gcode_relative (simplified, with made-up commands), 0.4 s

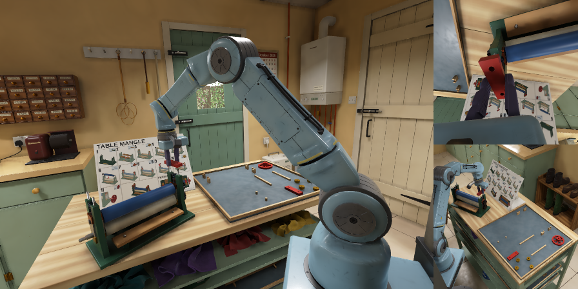R 608 -119 1076, 0 0 -100, 34 94 0, 25. Base. Camera 144 460 1291, 41 -89 -21, -91 -41 -6

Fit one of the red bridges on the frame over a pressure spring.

G91 G1 X0.1 Y-0.4 Z-8.1 A0.4 B0.6 C0.0 S0.0
